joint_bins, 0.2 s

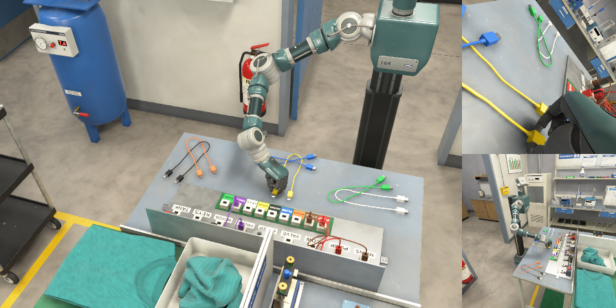R joints 33 59 -47 76 106 -61 -97, 514 -315 815, 21 0 -98, 5 100 1, 5, tips 15 32 124, 16 60 125, 6 44 72, -10 40 64, -21 40 57. Torso joints 748. Base. Camera 1566 -58 2003, -68 -27 -68, -33 94 -5

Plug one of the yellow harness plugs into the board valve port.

128 128 128 128 128 128 128 0 128 129 128 128 127 128 128 128 127 128 128 127 128 128 128 128 128 128 128
